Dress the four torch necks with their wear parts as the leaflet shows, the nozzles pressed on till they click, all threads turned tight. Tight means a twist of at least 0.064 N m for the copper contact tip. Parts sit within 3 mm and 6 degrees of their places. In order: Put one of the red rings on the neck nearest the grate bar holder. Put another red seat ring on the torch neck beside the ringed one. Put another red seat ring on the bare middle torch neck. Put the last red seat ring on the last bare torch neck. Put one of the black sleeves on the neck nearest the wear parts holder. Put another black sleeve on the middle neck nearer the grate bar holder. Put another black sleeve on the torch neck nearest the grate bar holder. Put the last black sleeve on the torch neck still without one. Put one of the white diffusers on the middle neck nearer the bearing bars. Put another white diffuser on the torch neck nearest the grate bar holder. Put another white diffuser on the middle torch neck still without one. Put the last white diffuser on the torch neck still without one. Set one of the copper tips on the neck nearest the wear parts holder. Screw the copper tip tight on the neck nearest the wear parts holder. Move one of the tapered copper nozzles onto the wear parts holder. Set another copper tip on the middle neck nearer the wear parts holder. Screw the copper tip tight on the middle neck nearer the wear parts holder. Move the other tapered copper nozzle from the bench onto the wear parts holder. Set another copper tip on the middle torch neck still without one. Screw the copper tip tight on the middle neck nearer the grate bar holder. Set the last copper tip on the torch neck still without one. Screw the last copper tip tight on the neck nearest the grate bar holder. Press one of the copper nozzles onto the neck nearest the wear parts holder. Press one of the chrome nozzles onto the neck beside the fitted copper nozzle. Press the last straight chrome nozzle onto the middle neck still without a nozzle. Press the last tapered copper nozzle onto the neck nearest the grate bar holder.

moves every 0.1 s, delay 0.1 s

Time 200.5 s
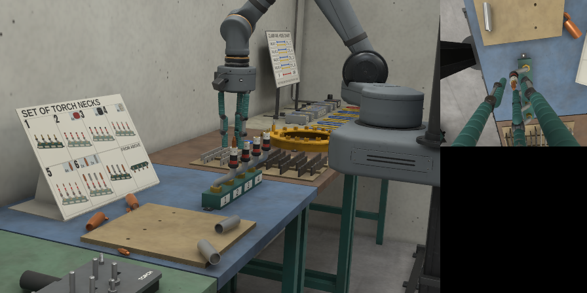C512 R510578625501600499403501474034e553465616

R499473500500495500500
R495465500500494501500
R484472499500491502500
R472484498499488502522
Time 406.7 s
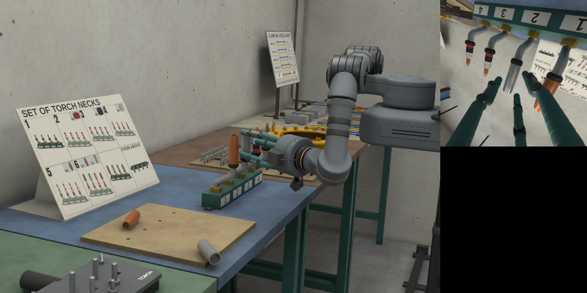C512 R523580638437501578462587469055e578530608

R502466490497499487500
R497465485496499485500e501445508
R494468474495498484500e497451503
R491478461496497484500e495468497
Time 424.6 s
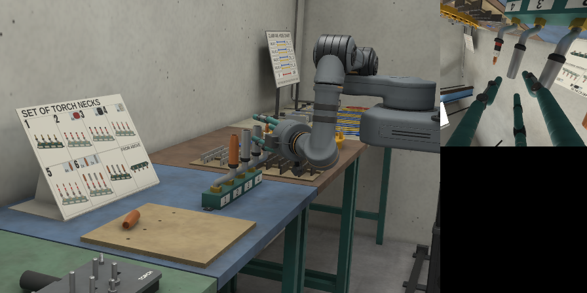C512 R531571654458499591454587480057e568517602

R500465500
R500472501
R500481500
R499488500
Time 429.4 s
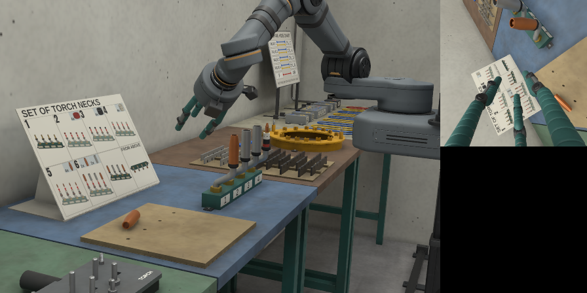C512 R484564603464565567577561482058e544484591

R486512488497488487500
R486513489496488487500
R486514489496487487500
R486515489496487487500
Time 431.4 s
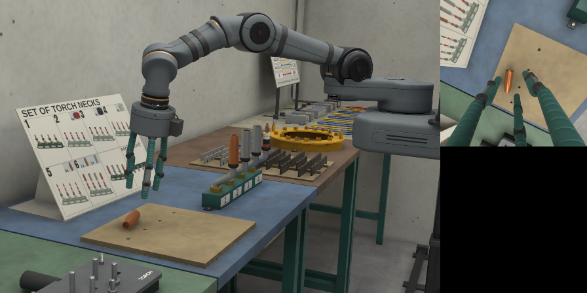C512 R457599580488599506571504571058e517506598

R493511493495489498500
R495507496497493499500
R497505498498496499500
hold
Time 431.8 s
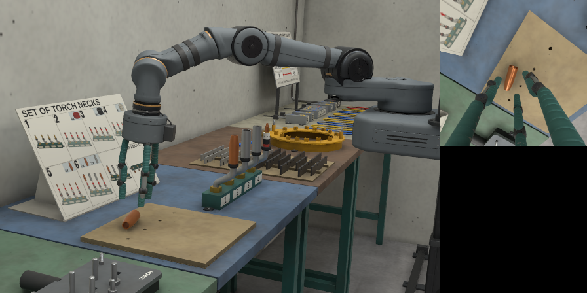C512 R454604578491600499560506580058e514514599

hold
hold
hold
hold
R499505499
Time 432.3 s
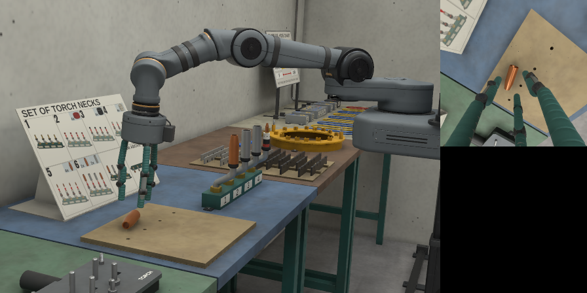C512 R454604578492600498559507580058e513515599

R498510499
R498516498
R498520498
R498520499
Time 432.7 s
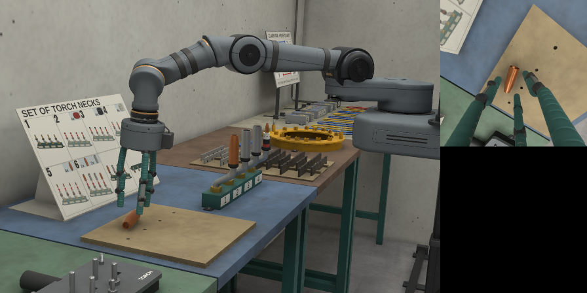C512 R453609577492600498559507580058e513519599

R498516500
R499511500
R499507500
hold
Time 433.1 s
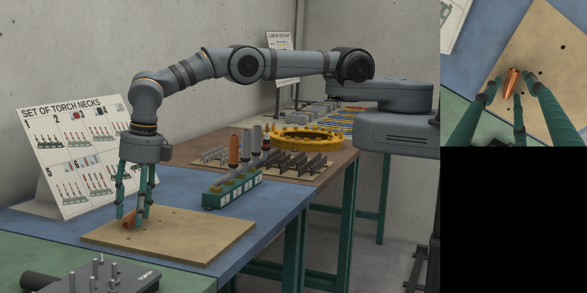C512 R453615577492600498559507580058e512525598

hold
R500500500
hold
R500500500500500500460
R499500500500500500460
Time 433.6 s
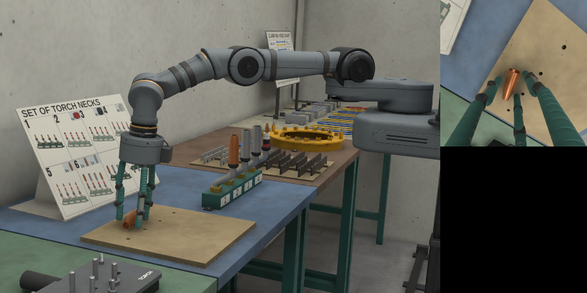C512 R453616577492600498559507580058e512526598

R500500500500500500460
R500500500500500500460
R500500500500500500460
R500500500500500500490
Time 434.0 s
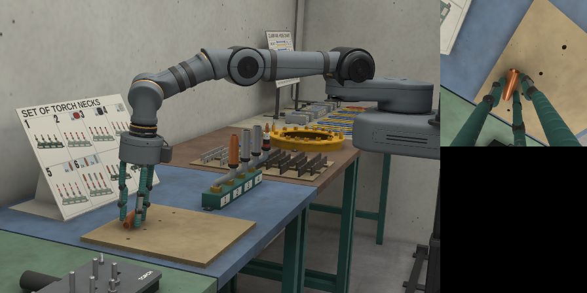C512 R453616577492600498559507580039e512526598

R500500500500500500490
R500500500500500500490
hold
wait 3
R500493500
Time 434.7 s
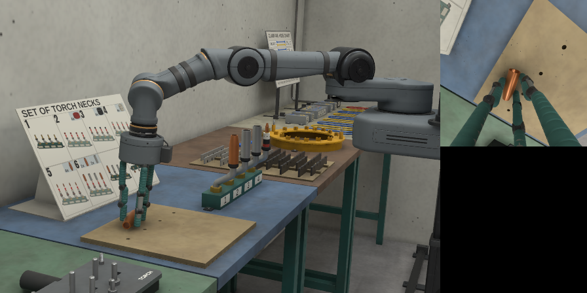C512 R453616577492600498559507580038e512526598

R501484501
R503474502502503501500
R505466504503508502500
R506464506505512503500
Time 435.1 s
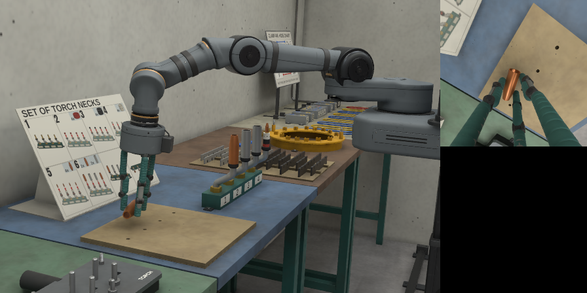C512 R453608578490600500562506578038e513519598

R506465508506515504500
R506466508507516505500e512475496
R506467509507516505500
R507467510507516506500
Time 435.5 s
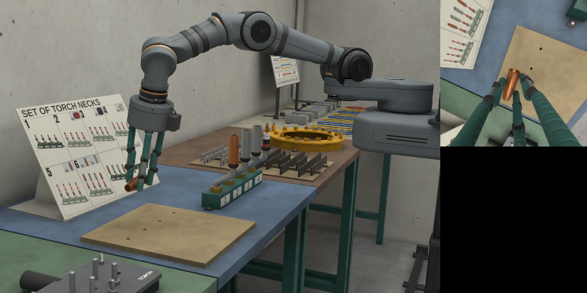C512 R456593581484598512577505563038e518505597

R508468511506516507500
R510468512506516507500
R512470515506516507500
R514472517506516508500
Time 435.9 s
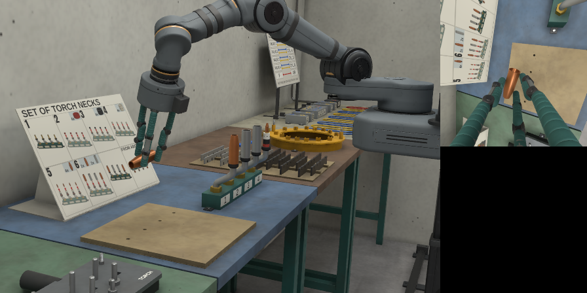C512 R459579586479595524590509544040e524495596

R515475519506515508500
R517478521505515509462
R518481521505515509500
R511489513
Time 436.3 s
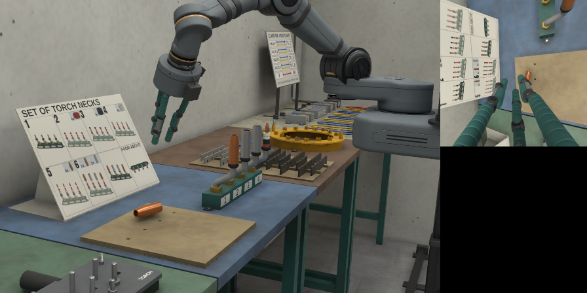C512 R466568594473589537595519523028e532485598

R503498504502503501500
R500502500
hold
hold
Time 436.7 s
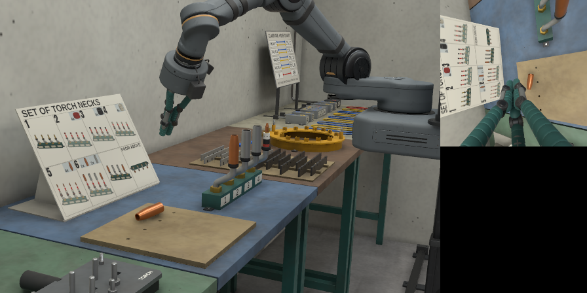C512 R468566596473587541596521519002e534482599

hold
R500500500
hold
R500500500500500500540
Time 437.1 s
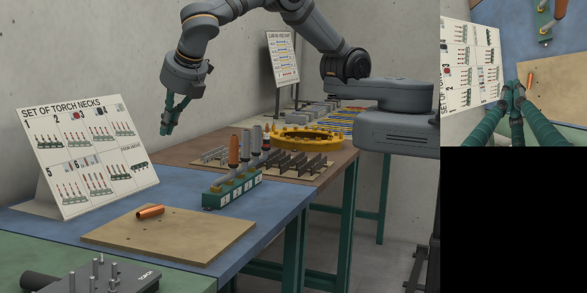C512 R468566596473587541596521519002e534483599

R499504499499499499540
R498510499497498497540
R496522498494497494540
R494533496491496491540
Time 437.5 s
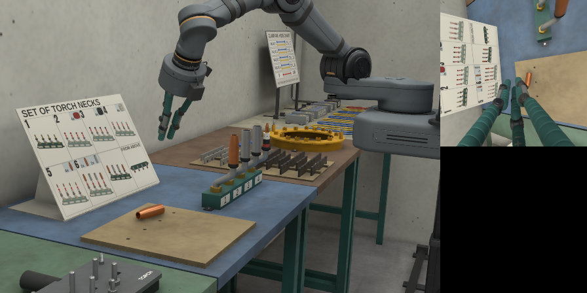C512 R468570596475589538596519520018e533483599

R493540495489495490535
R493543494487493489500
R493543494486493489500
R493541494486493490500
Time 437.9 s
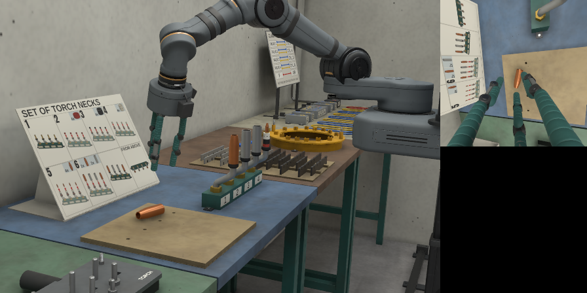C512 R465587594487597520596507526053e525492603

R494537495488494492500
R495530496490495493500
R496521496492496495500
R498513497495498498500
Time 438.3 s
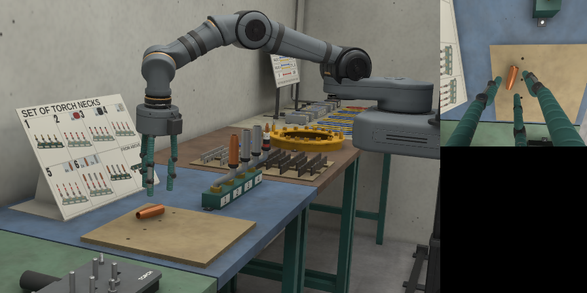C512 R463602592499600504595500533057e516505607

R499507499497499500500
hold
hold
hold
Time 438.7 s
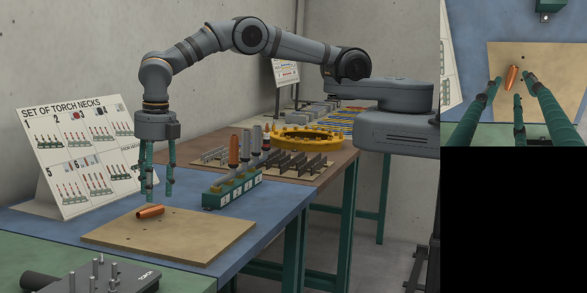C512 R462604591500600500594500534057e514508609

R500500499
hold
hold
R500504500500500499500
R500510500
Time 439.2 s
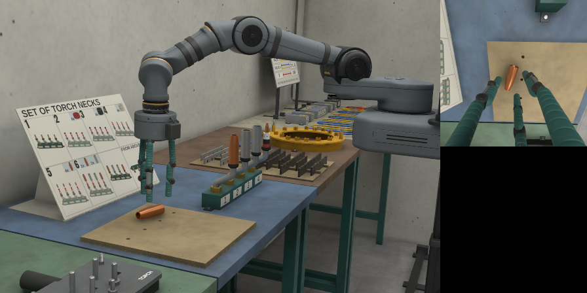C512 R462605591500600500594500534057e514508609

R500517499
R500521499
R500520500
R500516500
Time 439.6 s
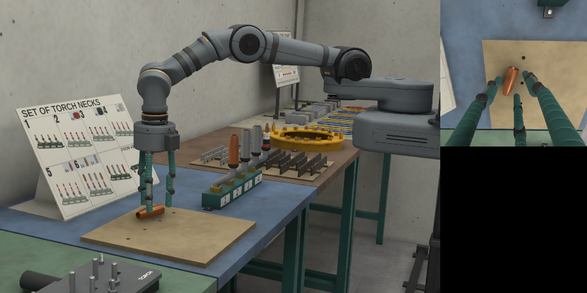C512 R462612591501600500594499534057e513513608

R499511500
R499507500
hold
hold
